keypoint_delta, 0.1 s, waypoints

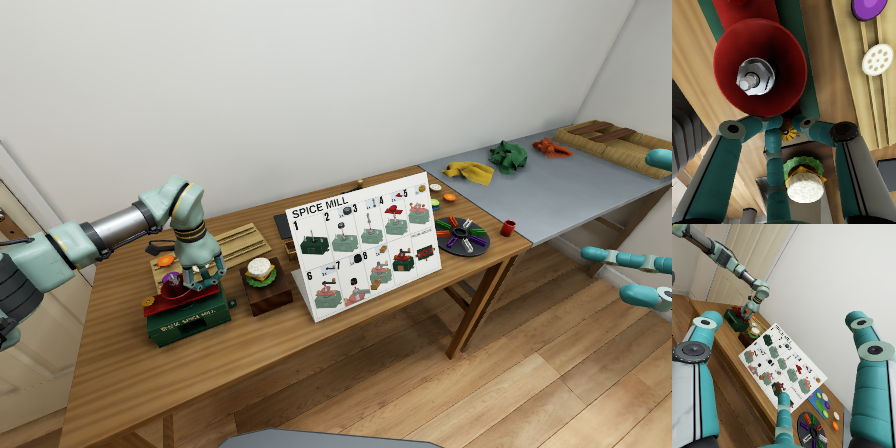R 314 205 229, -86 7 50, 50 -9 86, 142, tips 0 -82 147, 71 41 147, -71 41 147. L -311 550 452, -4 100 -2, -64 -1 77, 15, tips 0 19 146, 15 -2 145, 7 -10 135. Base. Camera 668, 0 63 77, 100 0 0

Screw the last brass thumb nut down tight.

R500500500499500500499500500 L498498502497501498515501502t500505499i503499499m496497500 B500500500
